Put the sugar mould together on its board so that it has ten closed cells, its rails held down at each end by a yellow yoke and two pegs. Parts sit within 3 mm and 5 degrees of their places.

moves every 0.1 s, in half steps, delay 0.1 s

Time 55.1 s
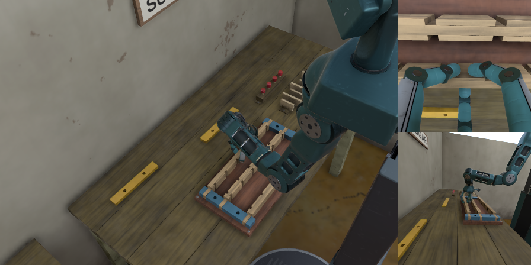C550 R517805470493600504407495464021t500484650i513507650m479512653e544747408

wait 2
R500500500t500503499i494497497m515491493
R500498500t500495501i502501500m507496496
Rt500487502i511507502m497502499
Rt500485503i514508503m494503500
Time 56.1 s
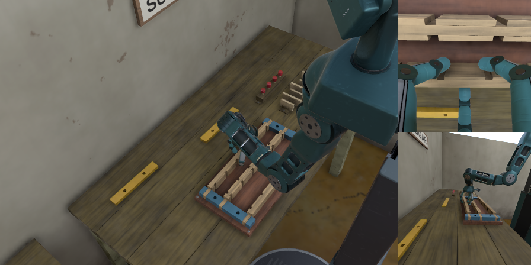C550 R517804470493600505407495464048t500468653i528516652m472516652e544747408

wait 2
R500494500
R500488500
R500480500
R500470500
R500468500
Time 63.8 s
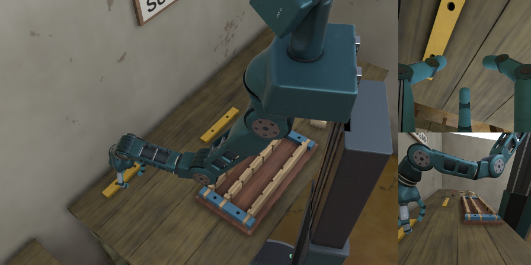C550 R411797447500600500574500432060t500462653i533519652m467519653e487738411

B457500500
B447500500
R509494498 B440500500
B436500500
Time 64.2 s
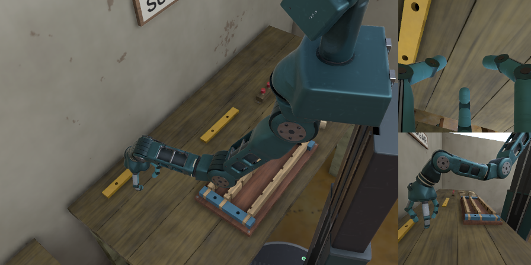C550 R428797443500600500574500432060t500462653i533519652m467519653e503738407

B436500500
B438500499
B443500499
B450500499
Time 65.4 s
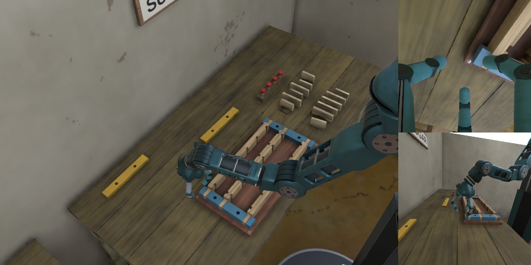C550 R470797434499600500573501432060t500462653i533519652m467519653e544738398

B555499488
B561499489
B564499489
B565499488
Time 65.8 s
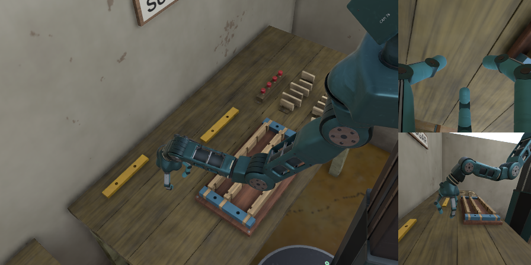C550 R450797444500600500571500429060t500462653i533519652m467519653e523738406

B564499488
B560499489
B552499491
B543499493
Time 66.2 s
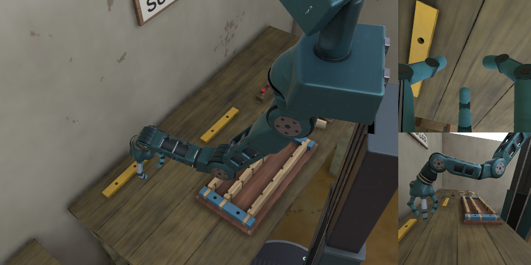C550 R425797457500600500568500427060t500462653i533519652m467519653e498738416

B533500495
B521500497
hold
hold
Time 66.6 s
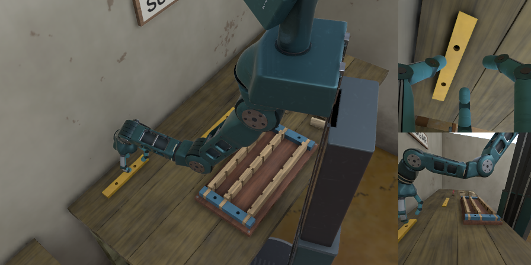C550 R412797464500600500567500426060t500462653i533519652m467519653e484738422

hold
hold
hold
hold
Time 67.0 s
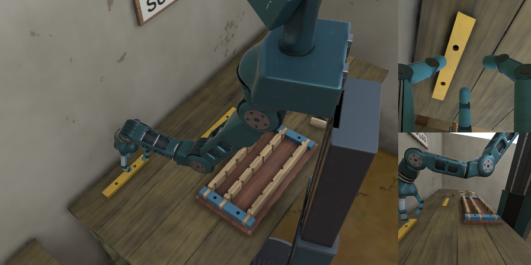C550 R413797464500600500567500426060t500462653i533519652m467519653e484738422

hold
hold
hold
R495504493500498500500
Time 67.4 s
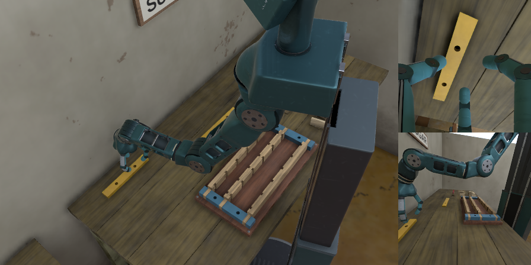C550 R413797464500600500567500426060t500462653i533519652m467519653e484738422

R484514487500494500500
R468528477500488500500
R457538471500484500500
R459538470500486500500
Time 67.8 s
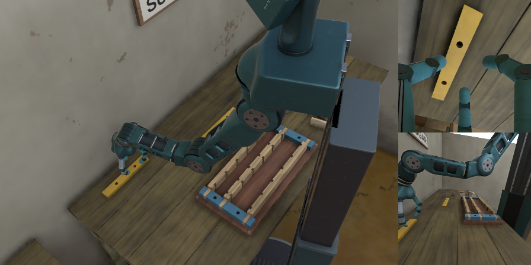C550 R410800461500600500570500429060t500462653i533519652m467519653e482737421

R469534473500488500500
R477524481500492502500
R487516491500496502500
R494508497
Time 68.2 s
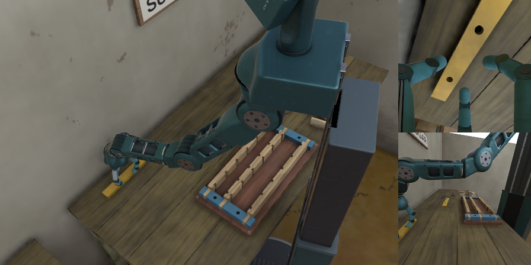C550 R402807456500600500576500435060t500461653i533519652m467519653e475733421

hold
hold
hold
R502506500500498500500
R502514500
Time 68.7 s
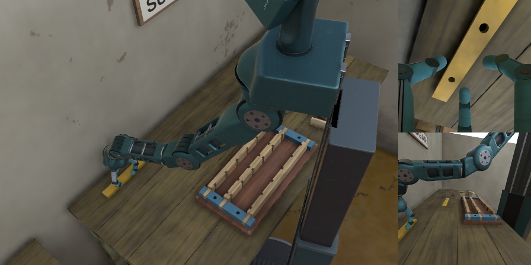C550 R401808455500600500577500436060t500462653i533519652m467519653e474732421

R500522500
R500526500
R500524500
R500514500
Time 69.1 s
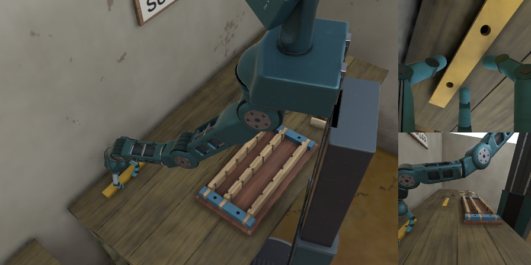C550 R402813455500600500577500436060t500462653i533519652m467519653e473730422

R500506500
hold
hold
Rt500504500i498499500m502499500
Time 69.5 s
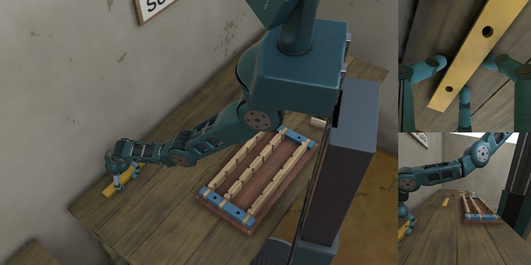C550 R402814456500600500577500436060t500462653i533519652m467519652e471729423

Rt500506500i493496500m507496500
Rt500506500i492495500m509495500
Rt500506500i496498500m504498500
Rt500505500i496498500m504498500
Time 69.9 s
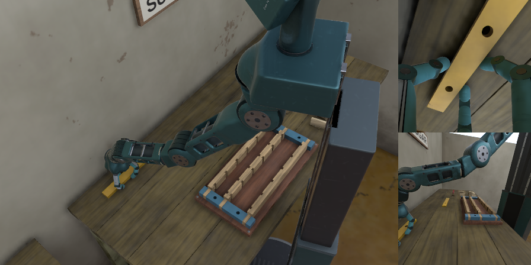C550 R402814455500600500577500436048t500467653i527516652m473516652e471729423

Rt500505498i495497498m505497498
Rt500509497i489494496m511494496
Rt500513495i485491494m515491494
Ri487493495m512493495
R500494500t500514496
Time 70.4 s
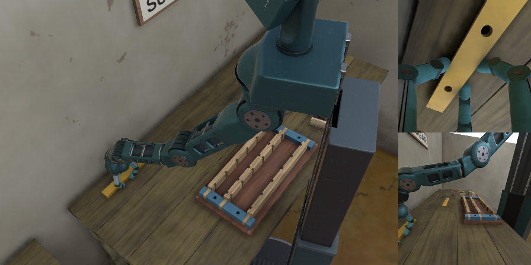C550 R401814456500600500577500436039t500468653i522513651m478513651e471730422

R500486500t500515495i491494496m509494496
R498474500i489494495m511494495
R500466500
R500470500
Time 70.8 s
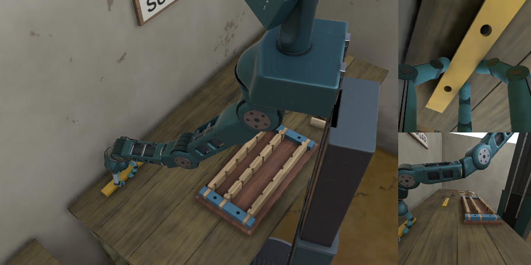C550 R401811455500600500577500436038t500468653i521512651m479512650e473731422

R500480500
hold
hold
hold
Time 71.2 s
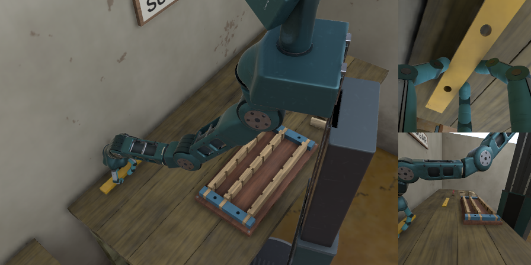C550 R402807455500600500577500436038t500468653i521512650m479512650e475732421

R500484500
R504468501
R515446505502504500500
R533434508500510500500
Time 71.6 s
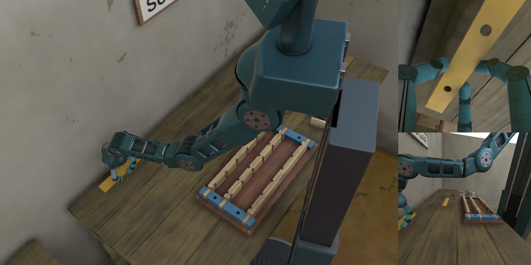C550 R402803456500600500577500436038t500468653i521512650m479512650e476733421

R564448517500518500500
R593474524500526500500
R609492527500530500500
R609498527500530498500
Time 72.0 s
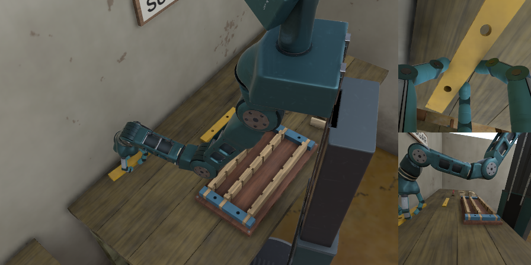C550 R417794460499600500567501425038t500468653i521512650m479512650e487740419

R609500527500530498500
R608502529502532498500
R606502529502532498500
R607500527500530498500t500514495i491495496m509495496
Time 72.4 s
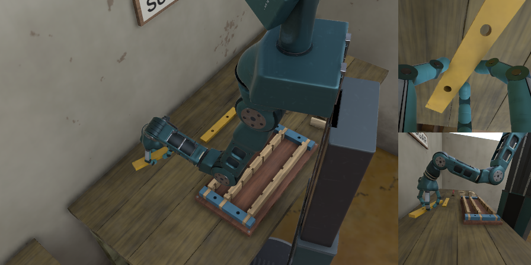C550 R440794466499600501548502412038t500468653i521512650m479512650e503746415

R607500527500530500500
R607502527500530500500
R607502527502530498500
R607500527502530498500
